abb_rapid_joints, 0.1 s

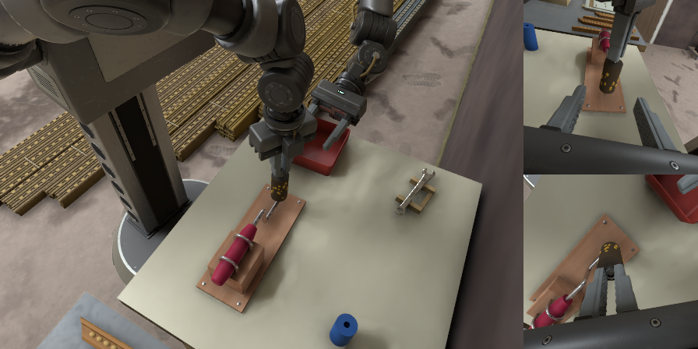R joints 121 -9 -124 103 -46 22 -137, 446 26 135, 0 0 -100, 37 93 0, 11. L joints 90 57 -123 117 0 24 -117, 445 140 130, 2 -94 -34, -100 -2 0, 60. Torso joints 714. Base. Camera 704 -339 682, -40 47 -79, 77 64 0
T_ROB_R: MoveAbsJ [120.9,-9.3,-124.0,102.7,-45.6,21.9,-136.7], vmax, fine, tool0;
T_ROB_R: g_MoveTo 11.1;
T_ROB_L: MoveAbsJ [89.6,56.7,-123.1,116.9,0.3,23.6,-117.1], vmax, fine, tool0;
T_ROB_L: g_MoveTo 60.2;
Set_torso [713.5];
Set_base [0.0,0.0,0.0];

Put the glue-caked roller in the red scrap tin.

T_ROB_R: MoveAbsJ [123.2,-10.4,-126.7,103.0,-41.6,23.1,-165.1], vmax, fine, tool0;
T_ROB_R: g_MoveTo 0.0;
T_ROB_L: MoveAbsJ [89.5,56.7,-123.1,116.8,0.4,23.7,-117.2], vmax, fine, tool0;
Set_base [0.1,0.0,0.0];
